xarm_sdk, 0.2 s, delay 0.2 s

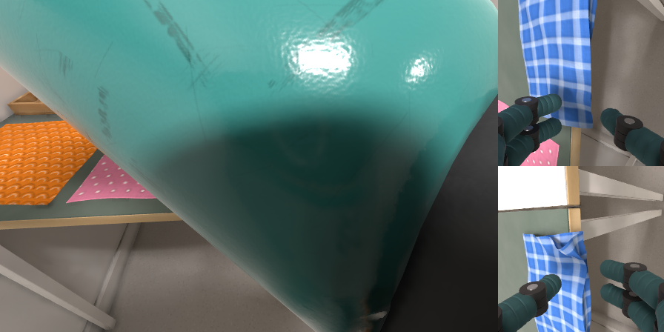R 353 -227 30, 61 -1 -79, -80 -1 -61, 33, tips 0 -26 145, 12 24 147, -12 24 147. L 354 -57 30, 61 1 -79, -79 0 -61, 33, tips 0 26 145, 12 -25 147, -12 -24 146. Base. Head -3 42. Camera 191 -4 264, 74 -4 -67, -5 -100 0
right.set_servo_cartesian([353.3, -226.8, 30.3, -142.7, -0.7, -89.8])
right.set_gripper_position(222)
right.move_thumb(0.0, -25.7, 145.4)
right.move_index(11.5, 24.3, 146.6)
right.move_middle(-11.5, 24.4, 146.7)
left.set_servo_cartesian([353.5, -56.6, 30.0, -142.6, 0.3, -89.5])
left.set_gripper_position(223)
left.move_thumb(0.0, 25.7, 145.3)
left.move_index(11.5, -24.6, 146.6)
left.move_middle(-11.5, -24.3, 146.4)
base.move(0.0, 0.0, 0.0)
head.move(-3.0, 42.0)

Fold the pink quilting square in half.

right.set_servo_cartesian([353.2, -225.7, 54.3, -149.5, -0.7, -89.7])
right.set_gripper_position(223)
right.move_thumb(0.0, -26.0, 145.9)
right.move_index(11.5, 24.7, 147.0)
right.move_middle(-11.5, 24.0, 146.7)
left.set_servo_cartesian([353.0, -54.7, 53.8, -149.6, 0.3, -89.2])
left.set_gripper_position(224)
left.move_thumb(0.0, 24.9, 145.5)
left.move_index(11.5, -24.8, 146.4)
left.move_middle(-11.5, -23.9, 146.2)
base.move(0.1, 0.0, 0.0)
